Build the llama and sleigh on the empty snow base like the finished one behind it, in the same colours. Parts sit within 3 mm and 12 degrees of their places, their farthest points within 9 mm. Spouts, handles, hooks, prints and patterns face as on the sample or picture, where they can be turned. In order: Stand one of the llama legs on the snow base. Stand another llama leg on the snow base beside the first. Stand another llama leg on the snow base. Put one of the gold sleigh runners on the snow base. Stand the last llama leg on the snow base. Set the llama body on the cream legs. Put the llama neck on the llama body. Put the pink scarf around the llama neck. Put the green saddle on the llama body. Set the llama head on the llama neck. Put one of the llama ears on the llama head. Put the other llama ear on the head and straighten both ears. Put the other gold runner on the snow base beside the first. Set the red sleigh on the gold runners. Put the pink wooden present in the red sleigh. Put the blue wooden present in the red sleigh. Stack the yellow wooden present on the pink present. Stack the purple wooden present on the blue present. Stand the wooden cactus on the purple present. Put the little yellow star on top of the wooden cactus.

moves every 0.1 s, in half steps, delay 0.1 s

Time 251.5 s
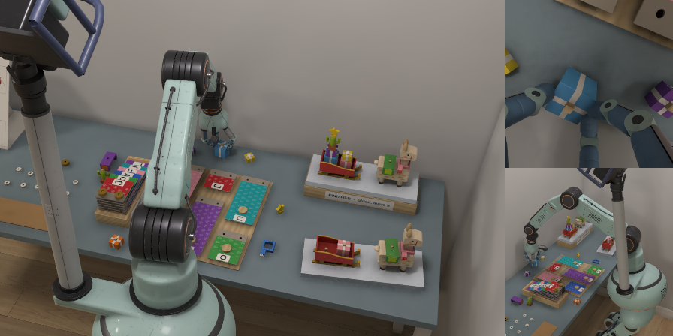C544 R469829615504599512411498546022t500455647i505504646m494504646e461712542

R548466436498522501500
R561464418498528501500
R567466409498530501500
R570470406496532501500
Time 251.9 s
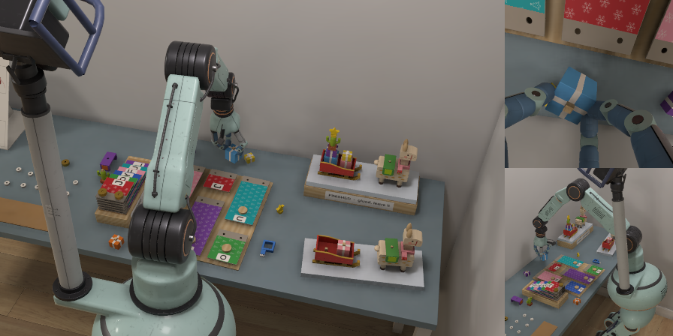C544 R482820598505599510422498563022t500455647i505504646m494504646e467697531

R570476406496532501500
R570478408496532501500
R570478408496532499500
R570480406496532499500
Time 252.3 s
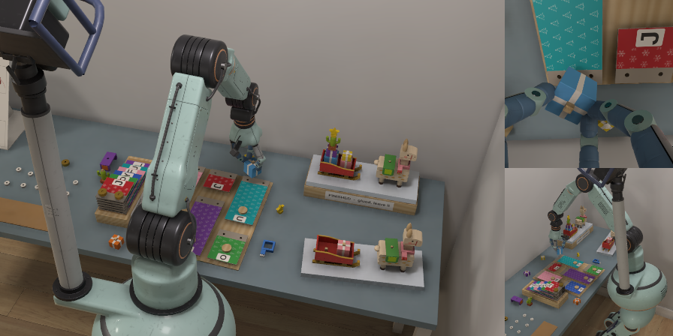C544 R498815577506600506440499580022t500455647i505504646m494504646e472688520

R570482406496532499500
R570482406496532499500
R572484406496534499500
R572486404496534499500
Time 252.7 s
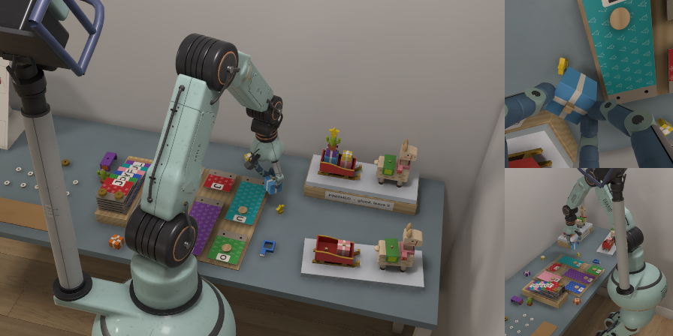C544 R512812559507600503459500591022t500455647i505504646m494504646e476683512

R572486404497532497500
R572488404497532497500
R572488404499534498500
R572490404499534498500
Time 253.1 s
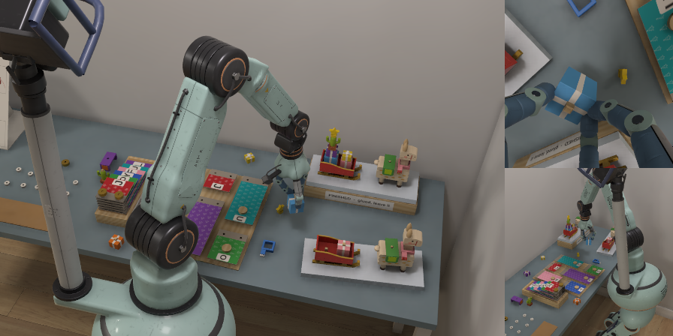C544 R528809538508600500483501598022t500455647i505504646m494504646e481680502

R572492406497532497500
R566496413497530497500
R560500424497526497500
R542508446497518497500
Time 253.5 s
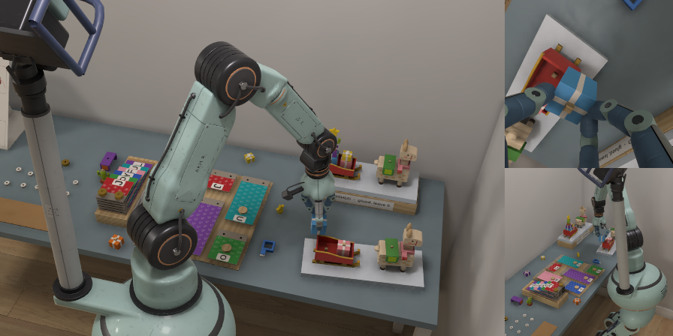C544 R544808519509600498506502600022t500455647i505504646m494504646e487679495

R527516465499512498500
R512512484
hold
hold
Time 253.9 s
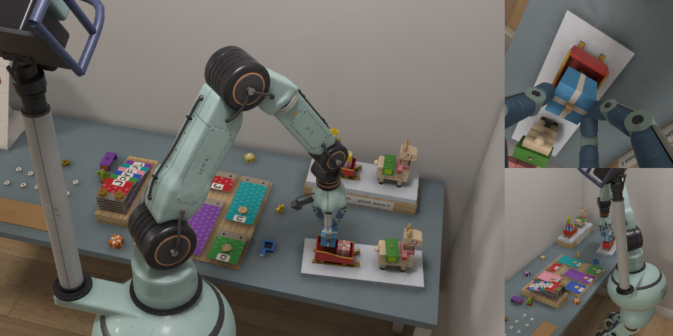C544 R549810512510599496514502599022t500455647i505504646m494504646e492680493

R500500502
hold
R500504502
R498506501500500498500
R498508501
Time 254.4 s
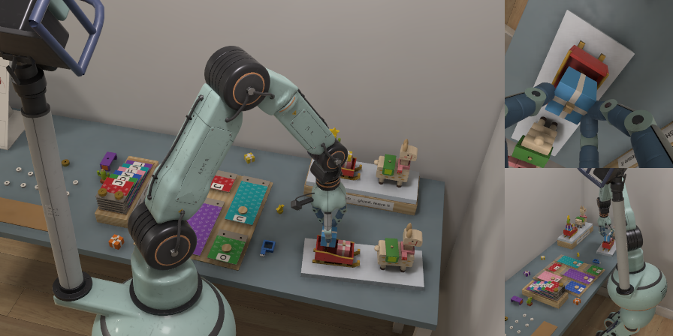C544 R549810512511599496514502599022t500455647i505504646m494504646e492681494

R500508502
R500510500
R500510500
R500510500
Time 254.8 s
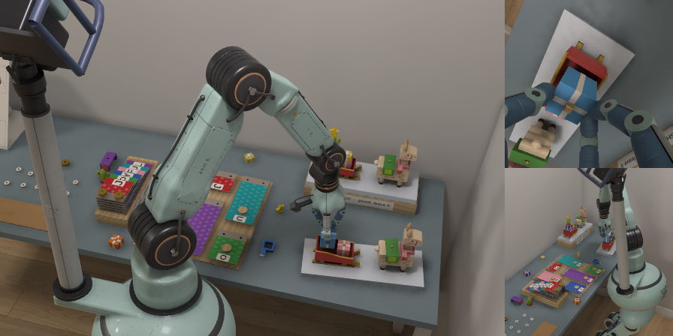C544 R549812512511599496514502599022t500455647i505504646m494504646e493681494

R500510500
R500510500
R500510500
R500510500
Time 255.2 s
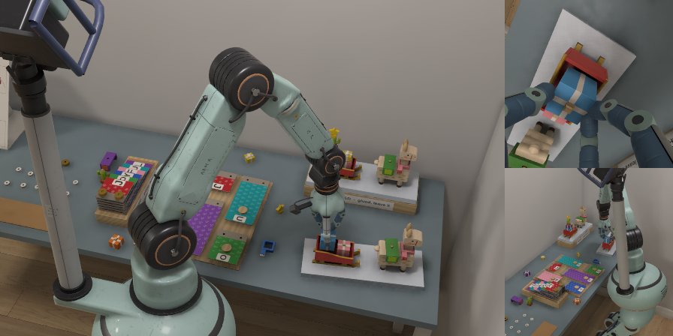C544 R549815513511599496514502599022t500455647i505504646m494504646e494683495

R500510500
R500510500
R500510500
R500510500
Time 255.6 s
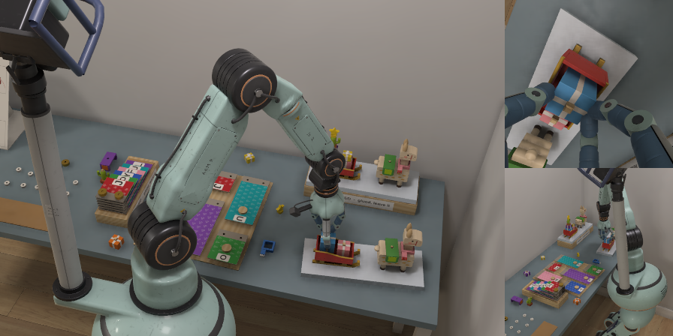C544 R549817513511599496514502599022t500455647i505504646m494504646e496684496

R500510500
R500508500
R500508500
R500508500
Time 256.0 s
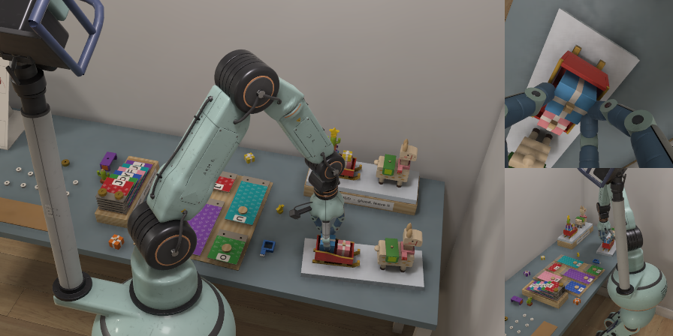C544 R549819512511599496514502599022t500455647i505504646m494504646e497685496

R500508502
R500508502
R500500500
hold
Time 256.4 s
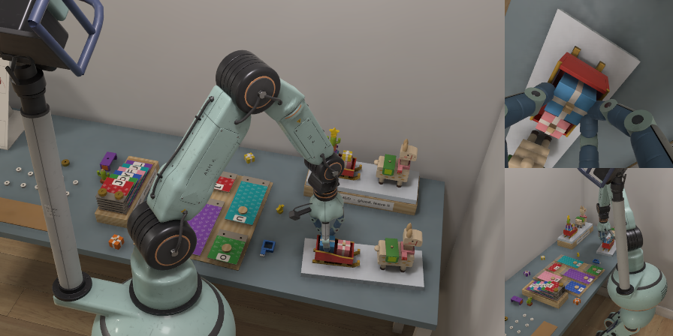C544 R548820512511599496514502599022t500455647i505503646m495503646e497685497

hold
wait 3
Rt500514497i485491489m515491490
Rt500490500i505502500m496502500
R502502500t500485499
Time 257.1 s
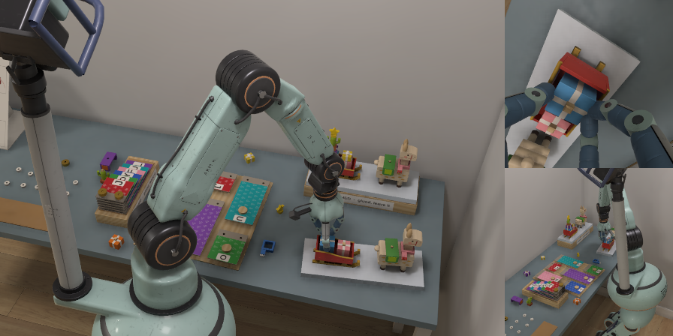C544 R548819512511599496514502599023t500455647i505504646m494504646e497685497

Rt500484499m496502500
Rt500493500i504503500m495503500
Rt500504500i505503500m495503500
Rt500509501i505503501m494503501
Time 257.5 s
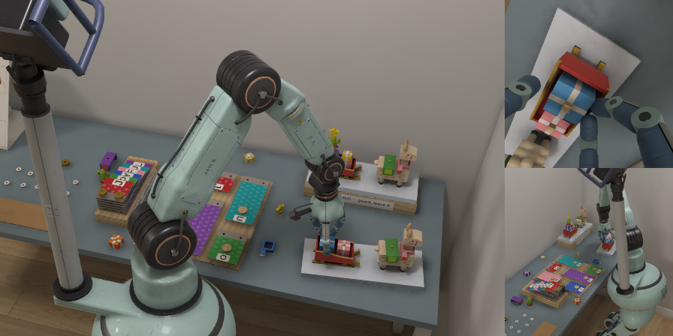C544 R549820513511599496514502599040t500440646i510506646m490506645e497685497

Ri506503501m494503501
Ri504502501m496502501
Rt500502500i504502501
Ri505503501
Ri506503501
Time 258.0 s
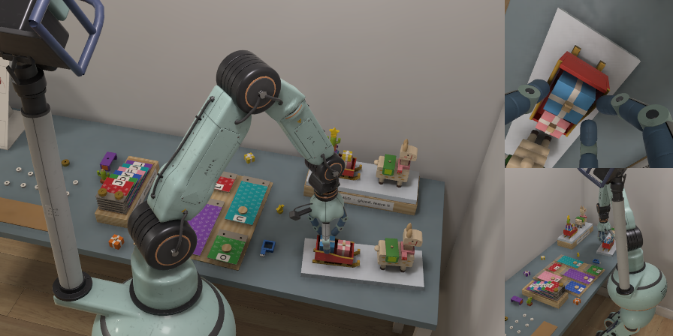C544 R549820513511599496514502599042t500449647i516509646m484509646e497685497

R500500502i506504501
R500498502i506503502
R500482500i504502502
R497464503500496500500i500500502
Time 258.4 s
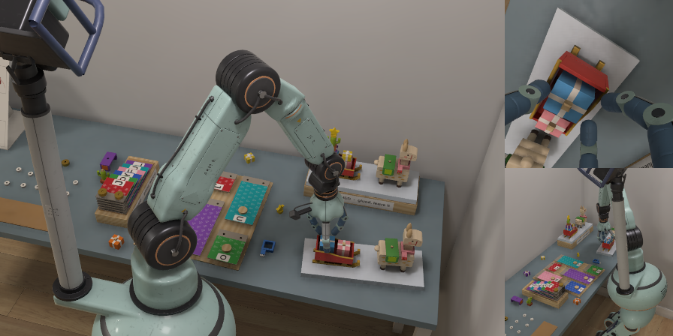C544 R549818513511599496514502599047t500449647i521512648m484509646e496684496

R486452523498484501500i496498500
R472450549497468503500i495498499
R456468578495450505500i496498498
R446494594495438505500
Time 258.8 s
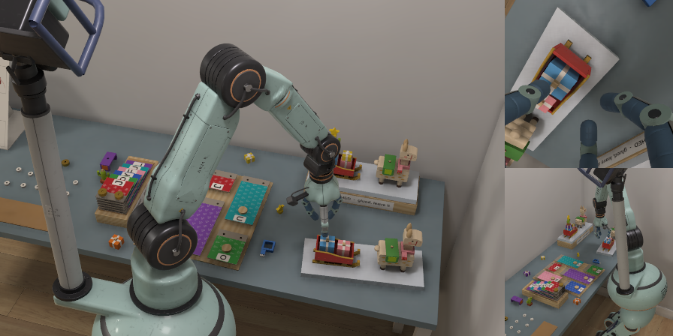C544 R543809522510599496491505599044t500449647i517510647m484509646e488680497

R440506603496432507500
R441512601496434507500
R441516601496432507500
R440518605499432506500
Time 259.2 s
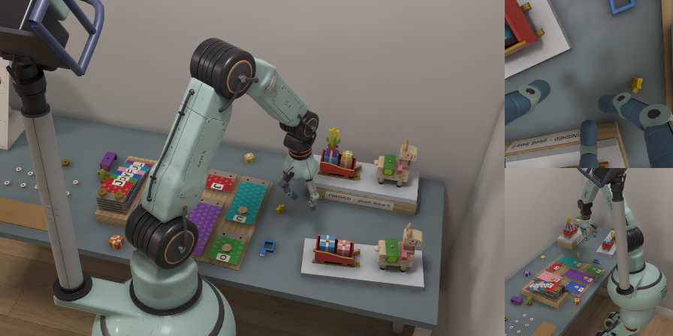C544 R531810542508600496448507585043t500449647i516510647m484509646e485682504

R440518603499432506500
R440522603499432506500
R441524601499432506500
R443524599501434506500
